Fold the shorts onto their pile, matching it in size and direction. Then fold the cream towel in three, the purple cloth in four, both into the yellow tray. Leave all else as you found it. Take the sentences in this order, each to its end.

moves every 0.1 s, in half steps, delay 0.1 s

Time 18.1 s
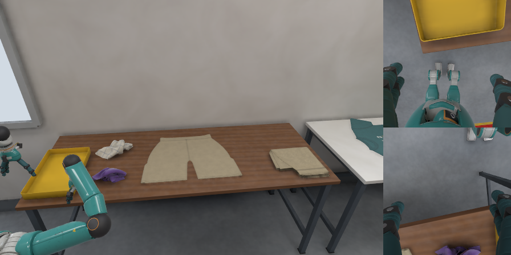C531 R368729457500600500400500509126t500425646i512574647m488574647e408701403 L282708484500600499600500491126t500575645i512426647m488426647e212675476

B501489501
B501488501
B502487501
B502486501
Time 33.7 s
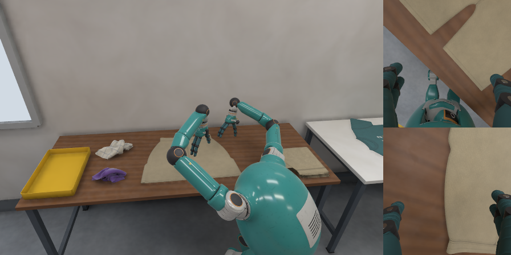C531 R560740619483595472416472454126t500425646i512574647m488574647e633714607 L512708538500600499562500578126t500575645i512426647m488426647e480674475

R450524533497514494500e448498509
R452518532500514494500e448490506 Le500500500
R456516530501514493500e449486505
R459512530504514490500e448478504
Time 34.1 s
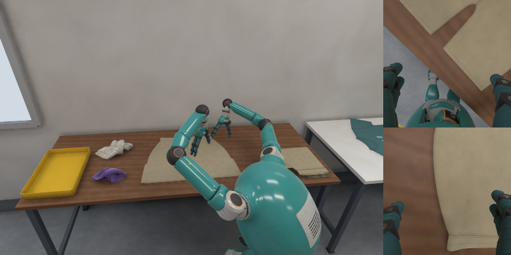C531 R550745626484594470410474465126t500425646i512574647m488574647e622713609 L511708538500600499562500578126t500575645i512426647m488426647e480675475

R462506530507512490500e450476501
R466500531509512490500e453474498 Le501500501
R472494531511514491500e456468495
R477488531512514490500e461470492
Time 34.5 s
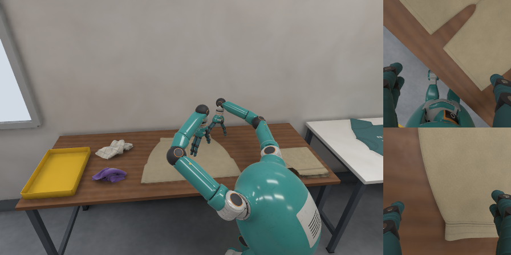C531 R542746633489596475406482473126t500425646i512574647m488574647e610708609 L511708538500600499562500578126t500575645i512426647m488426647e480675475

R483484530514512491500e463470493
R487482529514512491500e467466491
R491478530512512492500e473464488
R494474527514510494500e477470490
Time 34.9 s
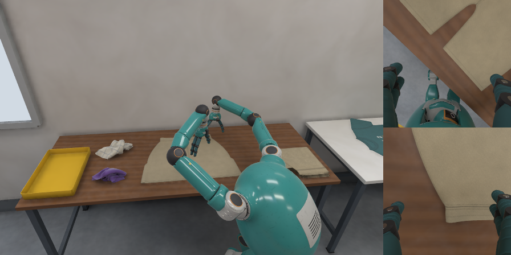C531 R538743640494599485402492481126t500425646i512574647m488574647e602702608 L511708538500600499562500578126t500575645i512426647m488426647e480675475

R497474524514508494500e483474489
R499474521513508495500e486478492
R501476520510508495500e488478489
R501482514508506497500e490482493
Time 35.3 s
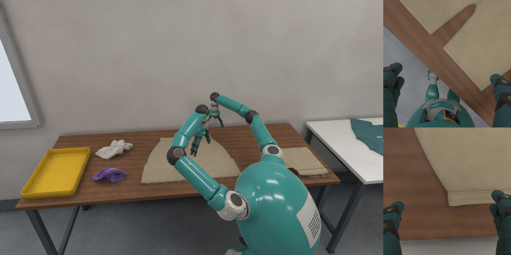C531 R537738646498600495401497487126t500425646i512574647m488574647e597696606 L511708538500600499562500578126t500575645i512426647m488426647e480675475

R500484511507504498500e493488496
R500490508504504498500e497492494
hold
hold
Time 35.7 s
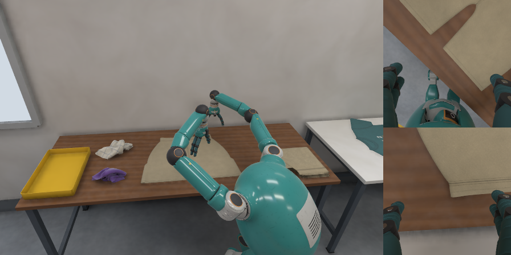C531 R537734649500600500400500491126t500425646i512574647m488574647e595693604 L511708538500600499562500578126t500575645i512426647m488426647e480675475

R500500500
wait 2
Rt500508500i500492500m500492500 L524506506500508500500t500492500i500509500m500509500
R497502500t500512500i500488500m500488500 L547510511500516500500t500488500i500512500m500512500
R496502502t500511500i500489500m500489500 L557514512500520500500t500489500i500511500m500511500
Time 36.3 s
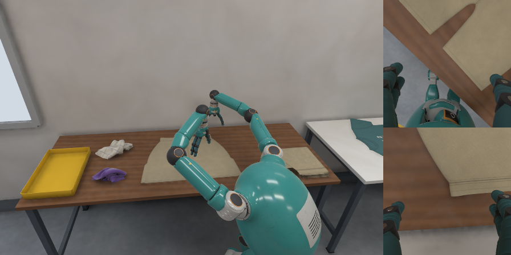C531 R537734649500600500400500491126t500427646i512571647m488571647e595692604 L513709538501600499564500577126t500573646i512429647m488429647e480675476

R493504502t500508499i500490499m500490499 L554516512500520500500t500492500i500511500m500511500
R493504502t500507500i500489500m500489500 L553518510500520500500t500493500i500511500m500511500
R494506500500498500500t500506500i500489500m500489500 L551518512500518500500t500494500i500511500m500511500
R494506500t500506500i500488500m500488500 L550520511501518499500t500494500i500511500m500511500
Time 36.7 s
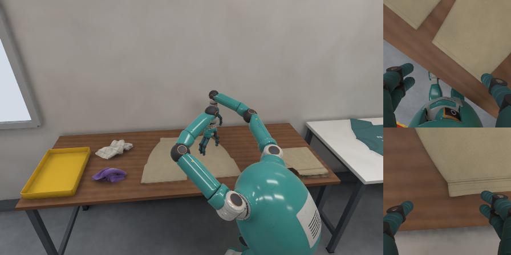C531 R536735649500600500400500491098t500441646i512556647m488556647e593693604 L525712540500600499575500566098t500560646i512444647m488444647e485675482

R494506500t500507500i500489500m500489500 L549524509501520499500t500493500i500511500m500511500
R493506502t500508500i500489500m500489500 L546526509500520500500t500492500i500511500m500511500
R493508502t500508500i500490500m500490500 L544524511500518500500t500492500i500510500m500510500
R494510500t500509500i500495500m500495500 L543526509500518500500t500491500i500505500m500505500
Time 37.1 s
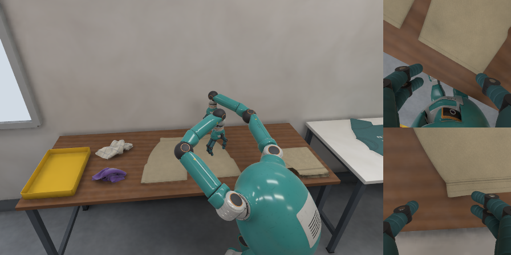C531 R535736649500600500400500491077t500449646i512542647m488542647e592693604 L536717543500600500584500555077t500551646i512458647m488458647e489677488

R494510500t500509500i500496500m500496500 L541528508500520500500t500491500i500504500m500504500
R493512502t500509500 L539530508500520500500t500491500
R493512502t500501499i500496499m500496499 L539530508500518500500t500500499i500504499m500504499
R494512500t500509498i500490498m500490498 L537530507501518499500t500491498i500510498m500510498
